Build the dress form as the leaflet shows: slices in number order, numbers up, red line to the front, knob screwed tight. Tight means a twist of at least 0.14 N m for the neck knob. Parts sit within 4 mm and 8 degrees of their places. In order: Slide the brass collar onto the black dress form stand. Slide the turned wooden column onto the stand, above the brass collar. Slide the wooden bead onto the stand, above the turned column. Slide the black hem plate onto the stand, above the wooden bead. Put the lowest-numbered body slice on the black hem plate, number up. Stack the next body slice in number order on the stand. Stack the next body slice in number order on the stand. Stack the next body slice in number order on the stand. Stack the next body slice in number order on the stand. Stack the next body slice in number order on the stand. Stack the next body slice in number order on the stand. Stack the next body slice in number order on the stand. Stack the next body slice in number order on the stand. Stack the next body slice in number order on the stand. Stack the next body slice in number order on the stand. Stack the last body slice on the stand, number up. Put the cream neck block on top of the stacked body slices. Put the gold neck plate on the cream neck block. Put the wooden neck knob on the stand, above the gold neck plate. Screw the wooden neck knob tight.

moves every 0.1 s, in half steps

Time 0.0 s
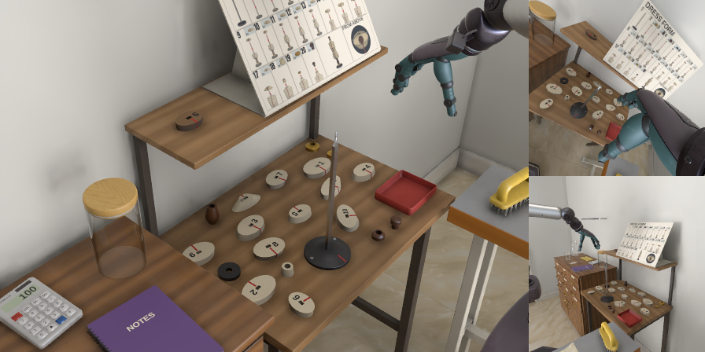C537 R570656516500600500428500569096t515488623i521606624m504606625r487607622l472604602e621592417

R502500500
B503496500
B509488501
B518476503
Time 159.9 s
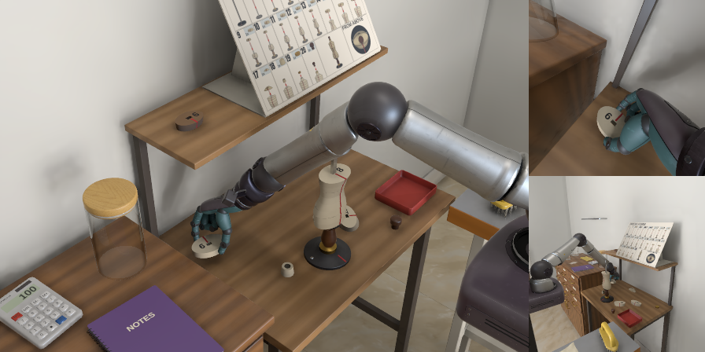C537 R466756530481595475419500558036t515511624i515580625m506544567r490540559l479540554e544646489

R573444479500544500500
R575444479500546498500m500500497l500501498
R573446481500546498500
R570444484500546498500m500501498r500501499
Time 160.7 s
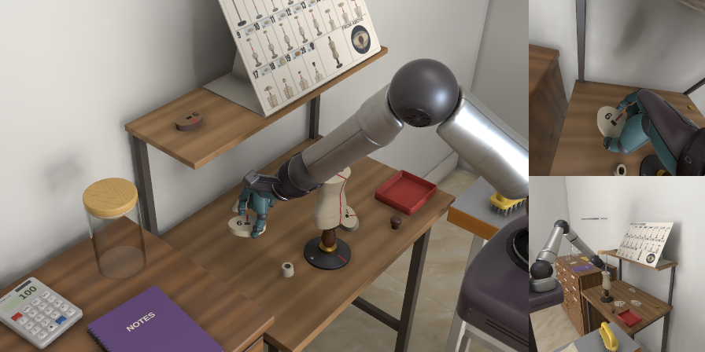C537 R487738524471595488459500591037t515511624i515580625m506545563r490542556l478541551e555623464

R548432492500546500500
R544430494500546500500e557446488
R540428495500546500500e558450496
R537426499500546500500e555454498
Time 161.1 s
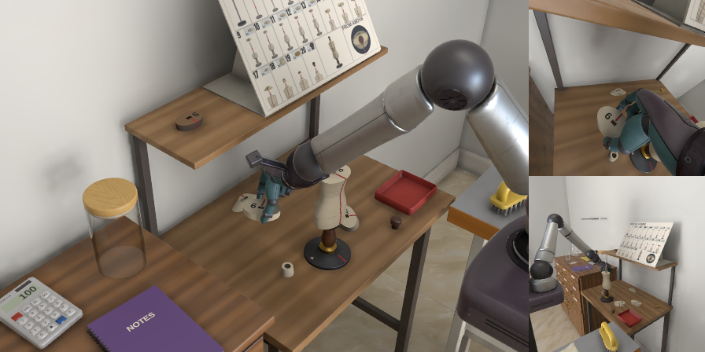C537 R496724523469595497489500599037t515511624i515580625m506545563r490542556l478542551e565614459

R535424500500546498500e550462495
R533424500500546498500
R528424501500546500500
R528424503500546500500
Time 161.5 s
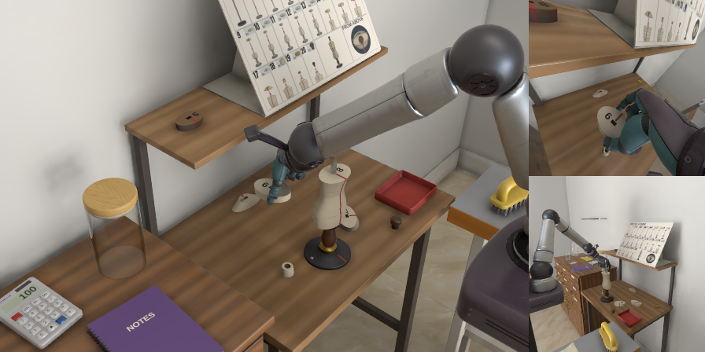C537 R502711524469595506517500598037t515511624i515580625m506545563r490542556l478542551e573607458

R528424505500546500500
R526426505500546500500
R525428507500546500500
R523432506500546500500
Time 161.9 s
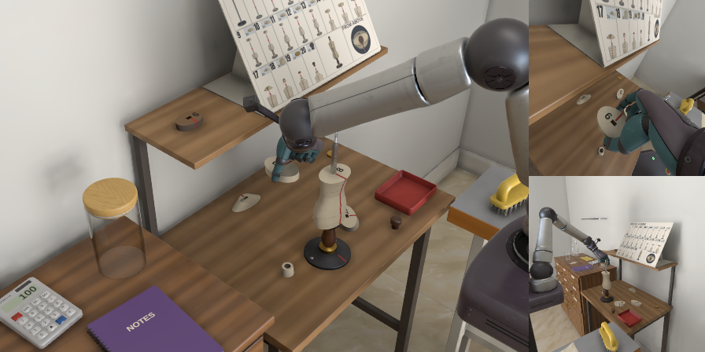C537 R506699525472595514544500590037t515511624i515580625m506545563r490542556l478542551e578605457

R525434507500546500500
R525438507500546500500
R527442507500546500500
R527446507500546500500
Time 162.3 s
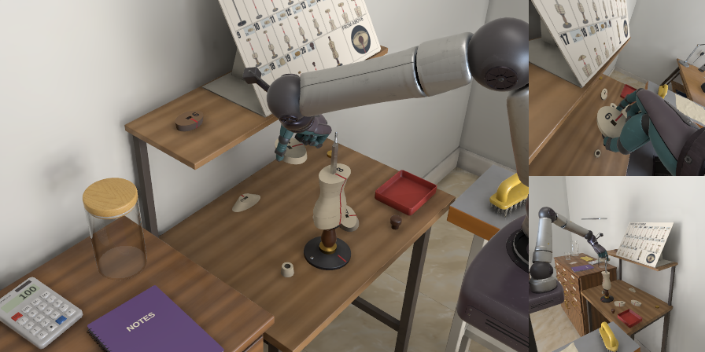C537 R511688526477595521567500574037t515511624i515580625m506545563r490542556l478542551e578604456

R529450509500546500500
R531454510500546500500
R533460508500546500500
R533464508500546500500
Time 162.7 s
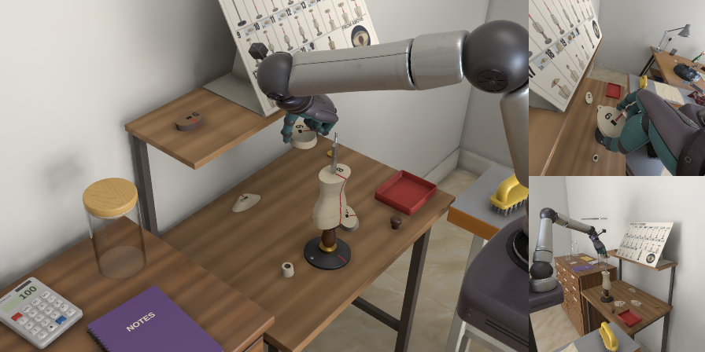C537 R516680527484595527585500552037t515511624i515580625m506545563r490542556l478542551e577605457

R533470508500546500500
R533474508500546500500
R533480510500546500500
R533484508498544500500
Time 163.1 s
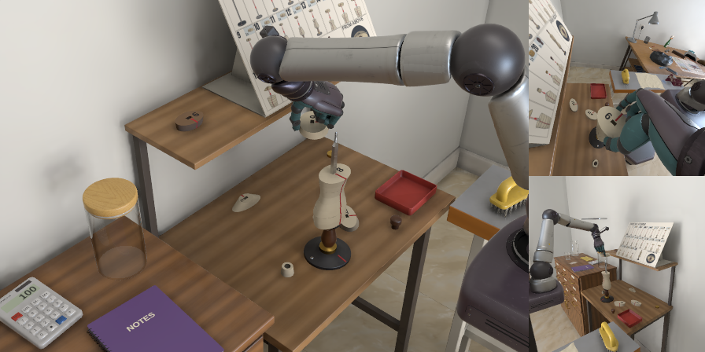C537 R522676529492595530597500526037t515511624i515580625m506545563r490542556l478542551e573607458

R533488510498544500500
R535492510500546500500
R535500510500546500500
R535504510500546500500
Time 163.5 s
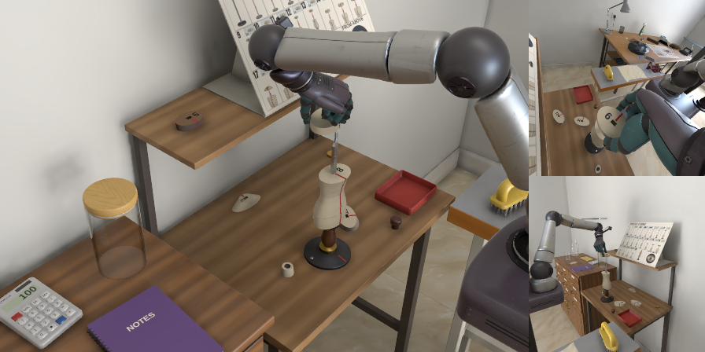C537 R528675531500595531600500499037t515511624i515580625m506545563r490542556l478542551e570609461

R530508512500542500500
R526510511500538500500
R523510508500532500500
R519510508500526500500
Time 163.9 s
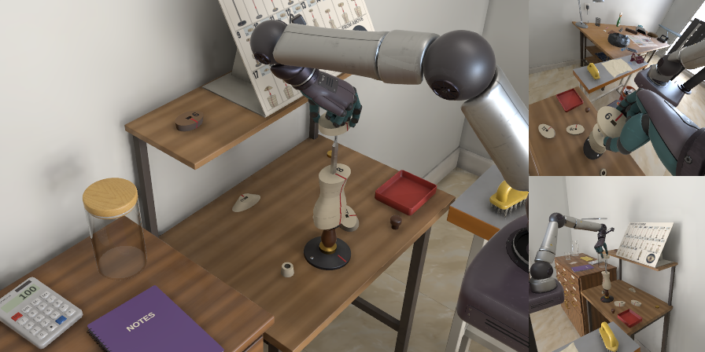C537 R532677532507595530597500476037t515511624i515580625m506545563r490542556l478542551e566612464

R513506504500516500500
hold
R506500501
hold
hold
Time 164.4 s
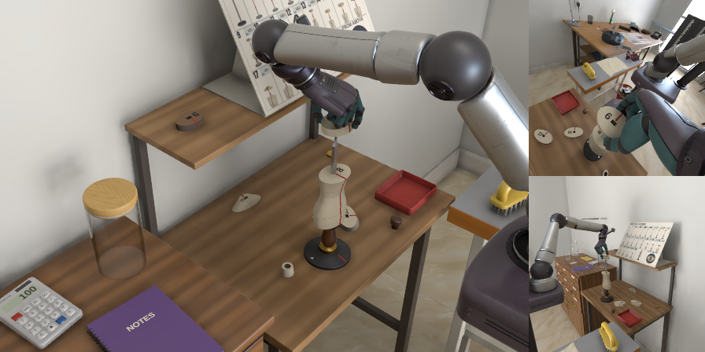C537 R533678533509595530596500471037t515511624i515580625m506545563r490542556l478542551e565613465

hold
R504506499498504500500
R504512499498506498500
R504520501
R502524500
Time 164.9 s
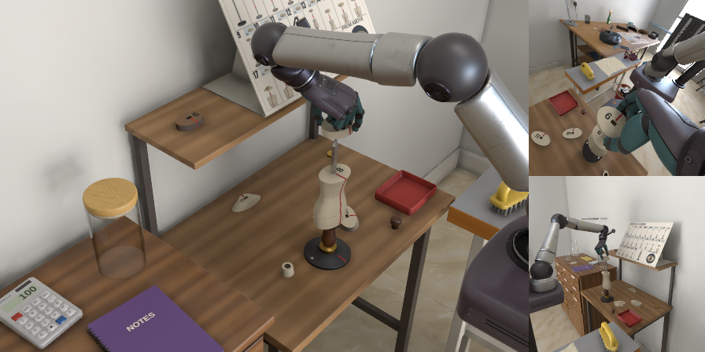C537 R533680532511595529595499469037t515511624i515580625m506545563r490542556l478542551e564614466

R504528499
R504532499
R504536499
R502542500
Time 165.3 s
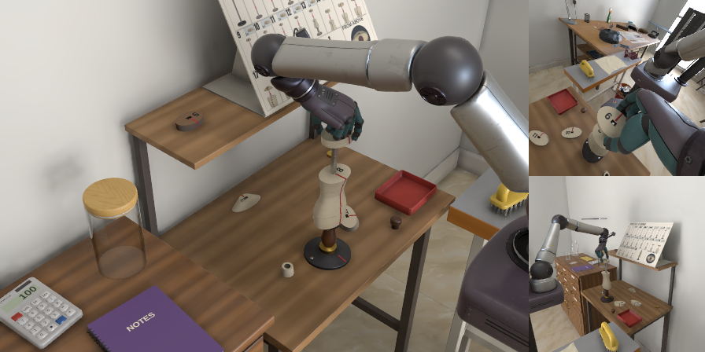C537 R534686532511595529595499469037t515511624i515580625m506545563r490542556l478542551e562615465

R502554500
R502564500
R504558501
R504546501
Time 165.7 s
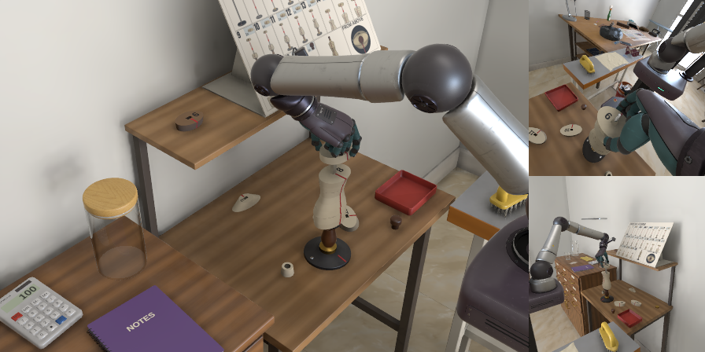C537 R533696532511595529595498469037t515511624i515580625m506545563r490542556l478542551e559619466

R504546501
R504552501
R502548500
R502534500t500512499r500501500
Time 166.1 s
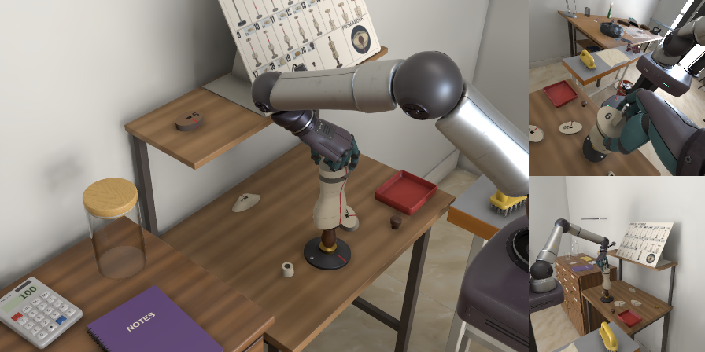C537 R533704532511595529595499469037t515511624i515580625m506545563r490542556l478542551e556622466

R504516499
R504506501
hold
R502500500
hold
Rt500509500i501490499
R502500498t500503500i500497500
Rt500499500i500501500
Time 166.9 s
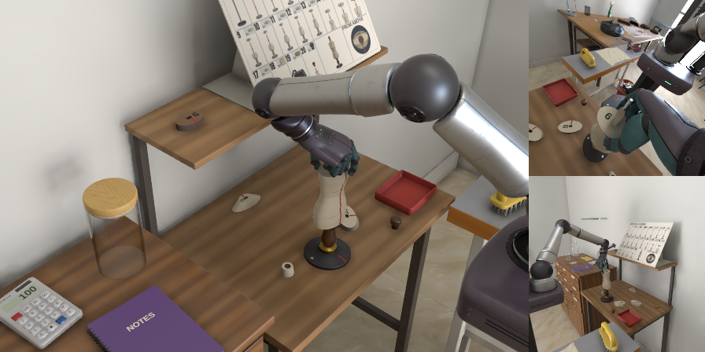C537 R533707532511595529595499469038t515510624i515581625m506545563r490543556l478542551e556622466

R503500496t500497500i500503500
Rt500495500i500505500
R503488496500494500500t500489500i500513500m500499505r500498504l500498503
R505472497500488500500t500492500i500510500m500499506r500499504l501497504
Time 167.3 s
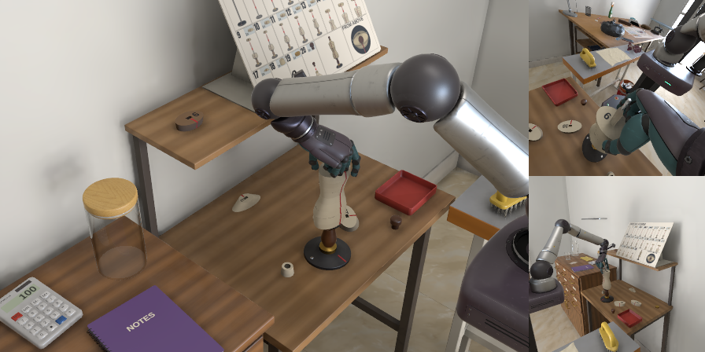C537 R533706532511595529595499470050t515502624i515591626m506544565r490542558l478541552e556622466

R505454495500478500500t500496500m500500506r500498507l500499504
R507442493500472500500m500500506r500500504l501499502
R507432493500464500500i500499500m500500505r500500504l500500502
R509426494500458500500m500499504r500500502
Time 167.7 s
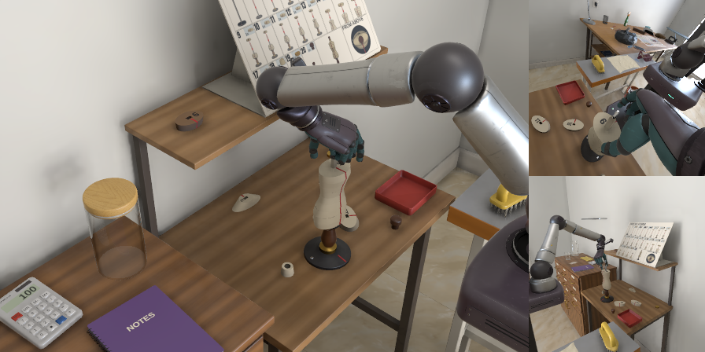C537 R534696531505595530599499488053t515500624i515593626m506544573r490541563l478540556e562616462

R511426498500456500500m500500502r500500502l500500502
R510430502500454500500r500500502
R511436506500454500500l501500502
R512442510500454500500r500499501
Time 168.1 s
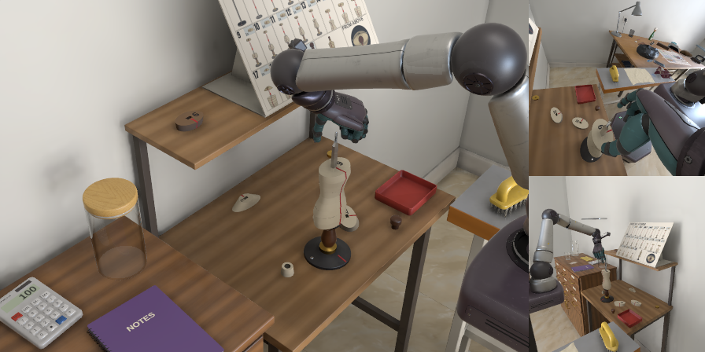C537 R535685531497595530599499513053t515500624i515593626m506544574r490541565l478540557e574607458

R514448515502456500500r500499501l500500502
R516454521502456500500l500500501
R518462524500456500500
R519468528500454500500
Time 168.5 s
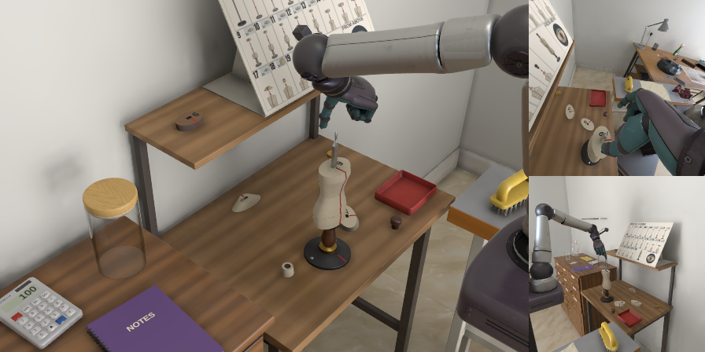C537 R537676535488595528590499543053t515500624i515592626m506544574r490540566l478540559e586600458

R523478533500454500500
R524486537502454500500
R525498539500456502500
R527506541500456502500
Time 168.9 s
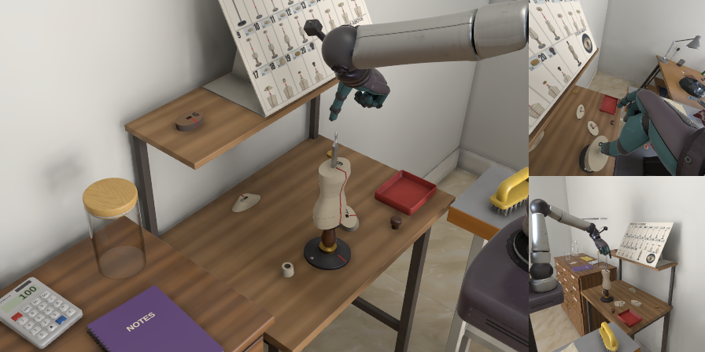C537 R540674540481595524577499563053t515500624i515592626m506544574r490540566l478540559e598596461

R529518544500454500500
R528526546502454500500
R529536544502454500500
R527544543500456502500
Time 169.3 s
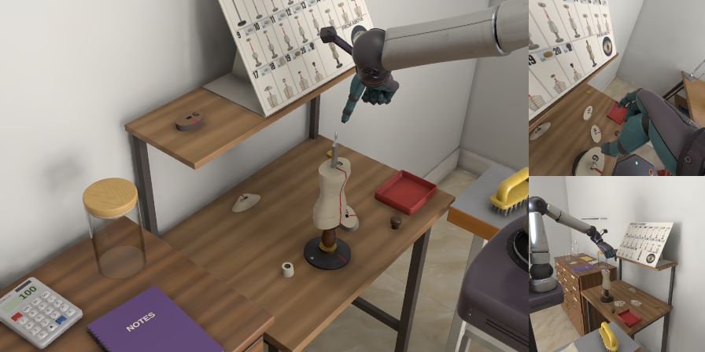C537 R545680548475595517554499584053t515500624i515592626m506544574r490540566l478540559e606594463

R525556541500456502500
R523564541500456500500
R522574536502454500500
R519580532502454500500
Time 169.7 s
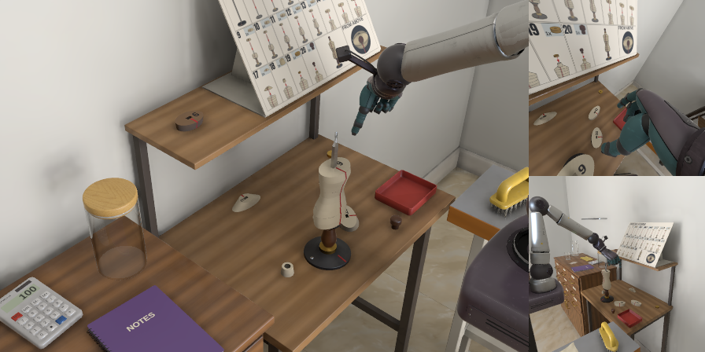C537 R548692555471595509528499596053t515500624i515592626m506544574r490540566l478540559e605594466

R515588527500454502500
R510592522500456502500
R509598520500456502500
R505600517500456500500
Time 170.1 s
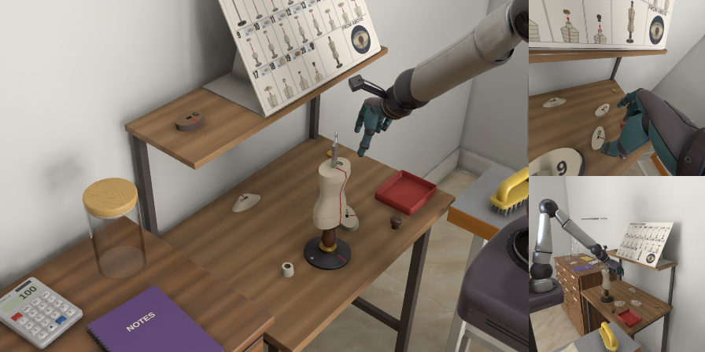C537 R549708558470595501501500600053t515500624i515592626m506544574r490540566l478540559e597596474

R504604513500456500500
R502604511500456502500e453540601
R503604507500454502500
R502602502500454502500
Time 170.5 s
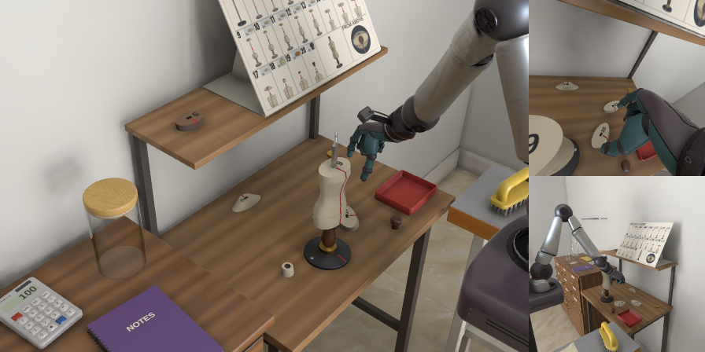C537 R550726560471595492473499596053t515500624i515592626m506544574r490540566l478540559e589602491

R502600502500454502500
R502596500500456502500
R504592501498456500500
R504586501498456500500
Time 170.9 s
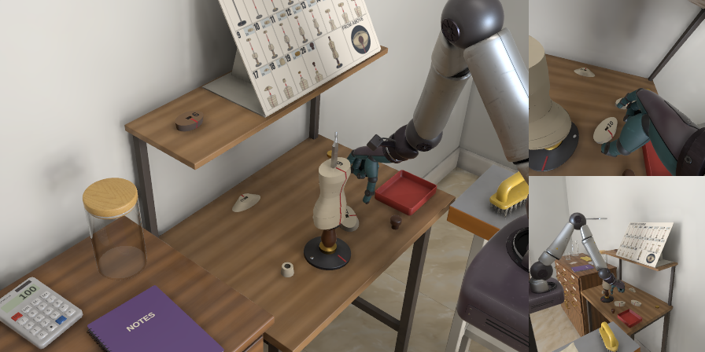C537 R549741560473595485450500587053t515500624i515592626m506544574r490540566l478540559e582614508

R506574501500460500500e477568571
R506562501500464502500e481560558
R506546501500472502500
R506532501500480500500
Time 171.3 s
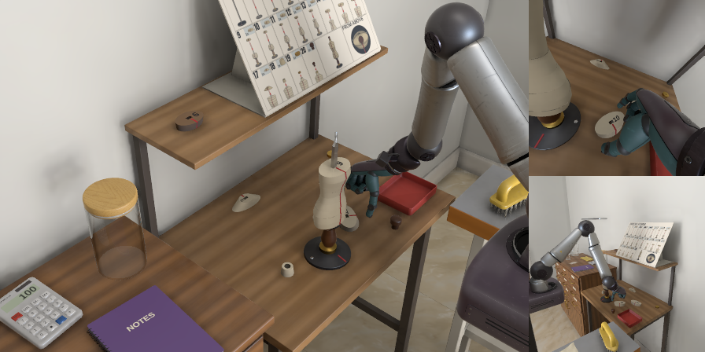C537 R550753560477595479432500573053t515500624i515592626m506544574r490540566l478540559e579624519

R504518501500488500500
hold
hold
hold
R493506507
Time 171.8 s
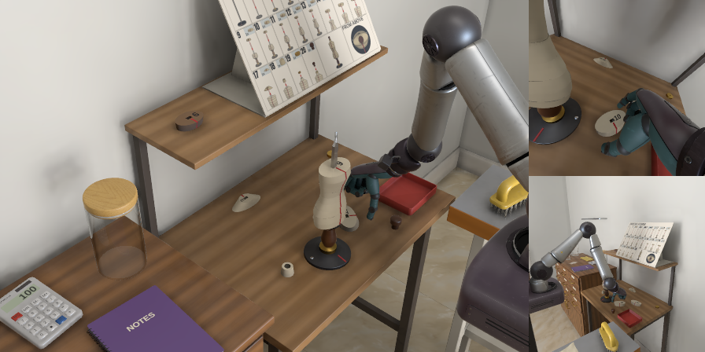C537 R551756560478595478428500570053t515500624i515592626m506544574r490540566l478540559e579627521

R485516514
R485526516
R488532512
R495534505
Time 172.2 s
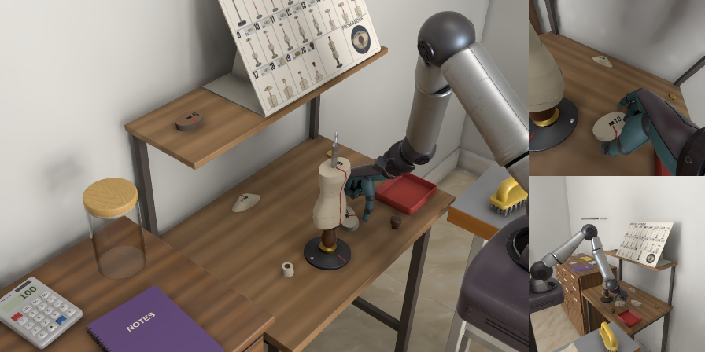C537 R548760562479595477428500570053t515500624i515592626m506544574r490540566l478540559e577631523

R498532502
R502528500
R502520500
hold
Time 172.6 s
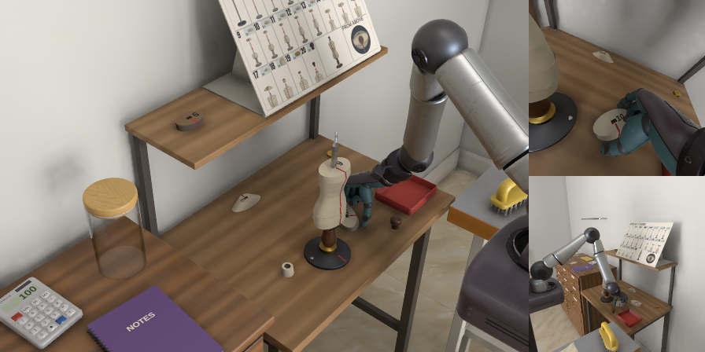C537 R548765563479595477428500570053t515500624i515592626m506544574r490540566l478540559e576635526

hold
hold
Rt500505500i500496500
hold
Ri500496500
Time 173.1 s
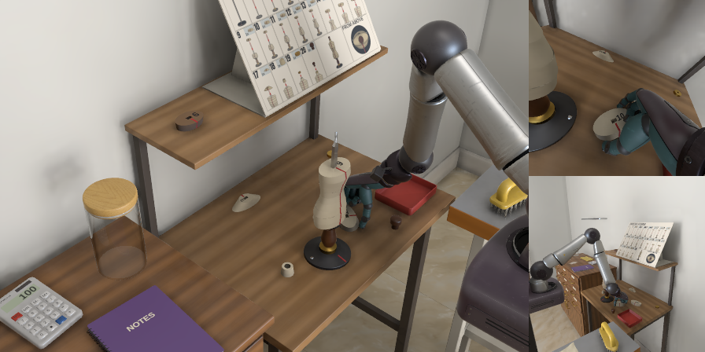C537 R548765563478595478428500570047t515504624i515589626m506544574r490540566l478540559e576636526

Rt500504500i500496500
Rt500504500i500496500
Rt500504500i500496500
Rt500504500i500496500
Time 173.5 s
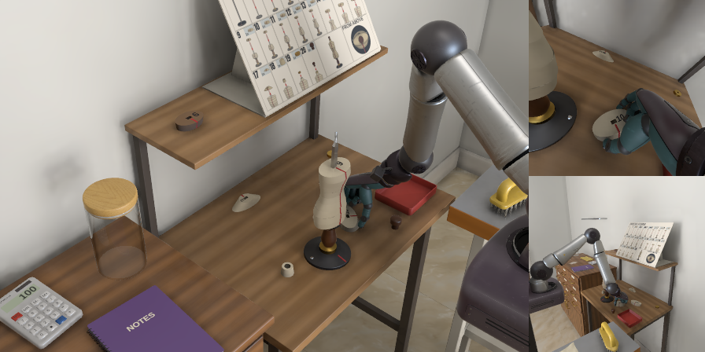C537 R548765563478595478428500570042t515508624i515585625m506544574r490540566l478540559e576636526

Rt500499500i501500500
Rt501504500i501496500r500500499
Rt501509500i501492500m500500497r500500497l501500498
R500496500t501512500i501489500
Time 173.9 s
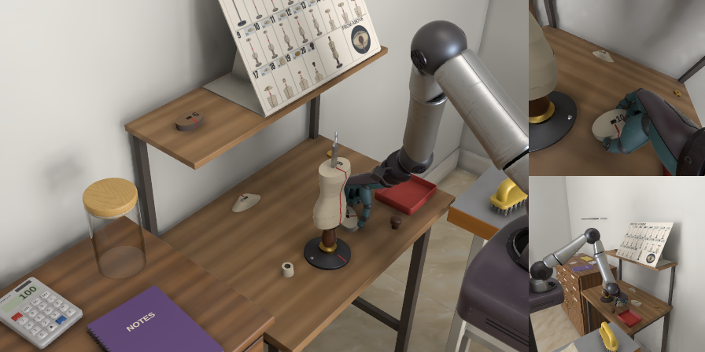C537 R548765563479595478428500570040t515509624i515584626m506544572r490540565l479540558e576636526

R500482500500502500500m500500497r500500497l501500497
R498462502500504500500t500512499i500488499m500500497r500500497
R495436505502508500500m500500497l500500498
R490418512500516500500m500500497r500500497l500500498
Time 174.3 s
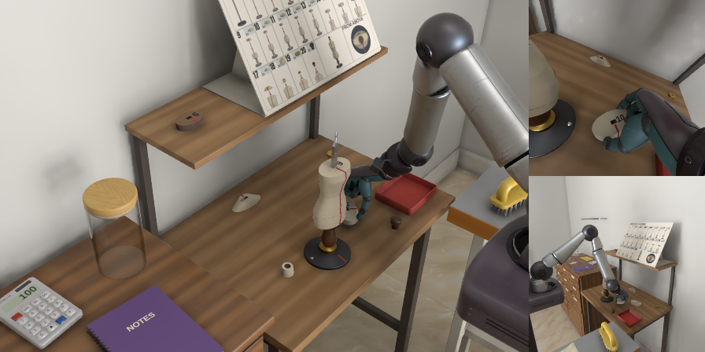C537 R547760563478595478430500571038t515510625i515583626m506544569r490540562l479540556e577631523

R483402517500526500500i501489499m500500497l500501498
R474392522500536500500m500500497r500501497l500501498
R470390517500540500500e522424423
R469394513500544500500m500500497r500501498l500501498
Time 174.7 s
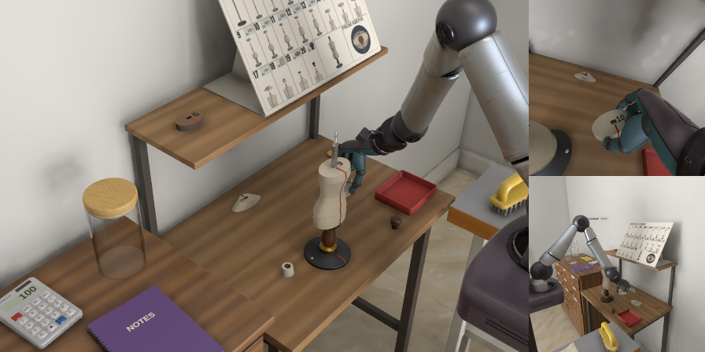C537 R542740568474595484448500585038t515510624i515583625m506544565r490541558l478541553e581617512

R471400503500544500500
R471402493500544500500m500501498r500501498l500501498
R471396481500544500500
R471392468500544500500
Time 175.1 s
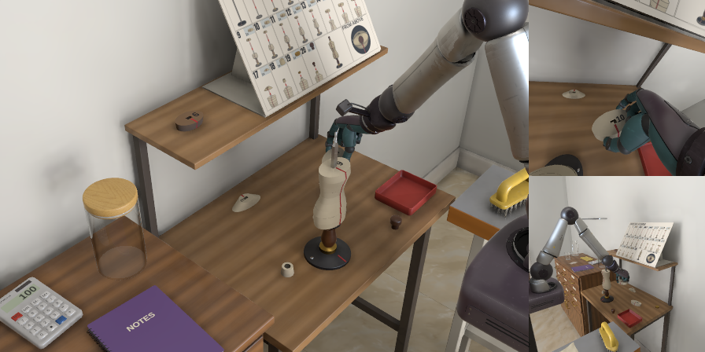C537 R537722567470595491473500596039t515510624i515583625m506545563r490542556l478542551e588606499

R473386459500542500500r499501499
R476384453500536500500
R476382453500530500500
R478380451500524500500
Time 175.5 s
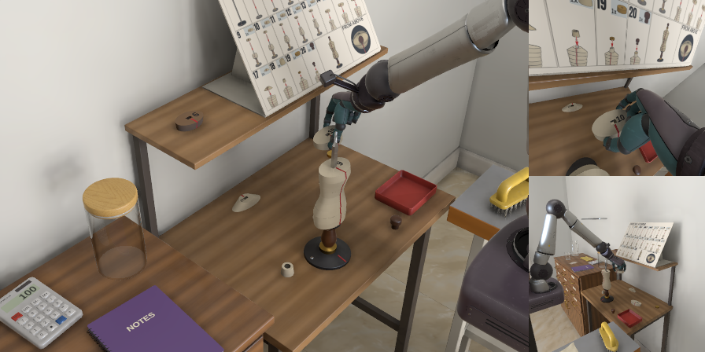C537 R532704560469595498493500600039t515510624i515583625m506545563r490542556l478542551e600597487

R481380450500518500500
R485382447498512500500
R493392436498508498500
R502406423
